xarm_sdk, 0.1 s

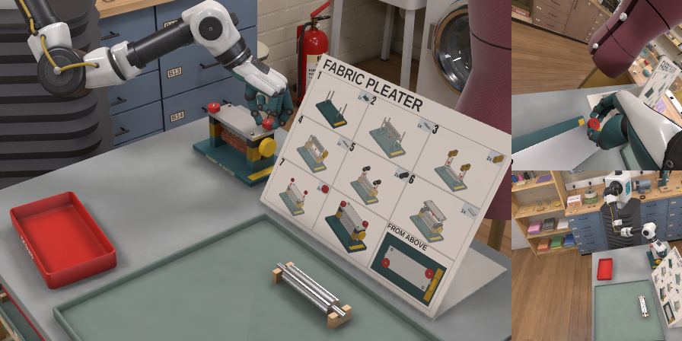R 529 -415 114, -1 0 -100, 98 -22 -1, 17, tips 16 32 124, 24 64 126, 6 64 125, -10 40 61, -21 40 55. Base. Camera 429 -1702 786, 5 85 -52, 100 -6 0
arm.set_servo_cartesian([528.9, -415.3, 114.3, -179.6, 0.3, 77.4])
arm.set_gripper_position(154)
arm.move_thumb(16.1, 31.7, 124.1)
arm.move_index(24.0, 64.3, 125.6)
arm.move_middle(6.0, 64.0, 125.0)
arm.move_ring(-10.1, 39.9, 60.9)
arm.move_little(-21.0, 39.8, 55.0)
base.move(0.0, 0.0, 0.0)

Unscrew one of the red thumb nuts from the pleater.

arm.set_servo_cartesian([528.5, -415.8, 114.4, -180.1, -0.3, 96.4])
arm.set_gripper_position(22)
arm.move_thumb(17.1, 49.7, 118.1)
arm.move_index(22.0, 52.3, 121.7)
arm.move_middle(6.1, 56.9, 122.8)
arm.move_ring(-10.1, 40.9, 57.9)
arm.move_little(-21.0, 39.8, 52.9)
base.move(0.1, 0.1, 0.0)
